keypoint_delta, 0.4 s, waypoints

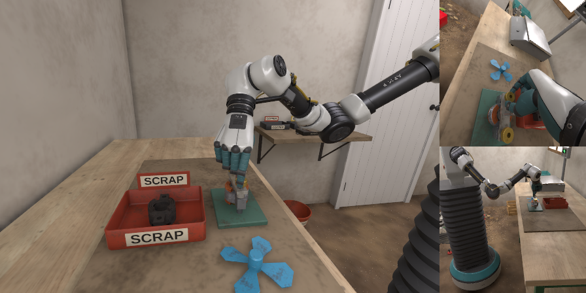R 49 197 380, 0 100 0, -21 0 -98, 11, tips 16 29 124, 15 64 125, 7 45 62, -10 43 56, -22 42 51. Base. Camera 307, 1 31 95, 100 -2 0

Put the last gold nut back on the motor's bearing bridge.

R501501501510500481490499518t502513497i501488496m500499501r500499500l500500500 B500500500
